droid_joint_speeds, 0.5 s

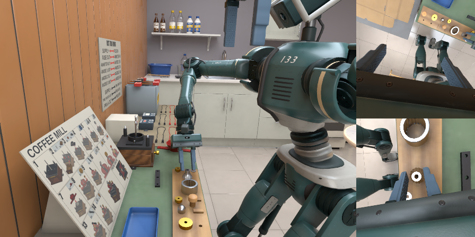R joints 90 48 -123 118 -94 35 -27, 354 -107 815, -2 46 -89, 100 3 0, 31. L joints 145 53 -104 101 -51 113 -128, 350 261 1248, 0 0 -100, 0 -100 0, 110. Torso joints 389. Base. Camera 533 688 1224, -16 -95 -26, -99 16 3

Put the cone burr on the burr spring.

[-0.02, -0.01, -0.01, -0.01, -0.05, -0.02, 0.04, 0.72, 0.00, 0.00, 0.00, 0.00, 0.00, 0.00, 0.00, 0.00, 0.000, 0.000, 0.000, 0.000]
